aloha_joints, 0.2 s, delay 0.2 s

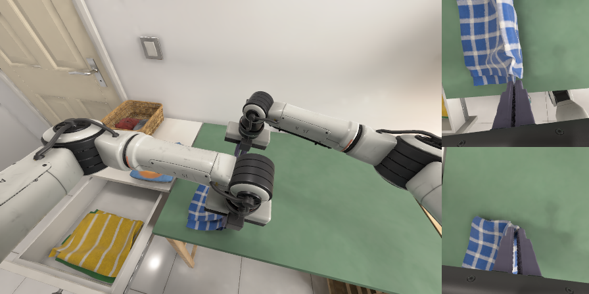R joints 74 23 -79 85 -113 82 72, 557 -66 878, 22 10 -97, -18 -97 -14, 7. L joints 80 5 -93 110 -105 99 94, 319 -17 878, 11 12 -99, -20 -97 -14, 2. Torso joints 369. Base. Head 0 45. Camera 151 0 1340, 71 0 -71, 0 -100 0
[1.390, 0.079, -1.623, 1.926, -1.834, 1.720, 1.637, 0.02, 1.298, 0.394, -1.384, 1.478, -1.977, 1.426, 1.263, 0.06, 0.369, 0.000, 0.000, 0.000, 0.001, 0.787]

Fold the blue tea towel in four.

[1.333, -0.032, -1.673, 1.784, -1.867, 1.682, 1.620, 0.00, 1.236, 0.479, -1.387, 1.493, -1.965, 1.368, 1.200, 0.04, 0.369, 0.000, 0.000, 0.000, 0.001, 0.786]
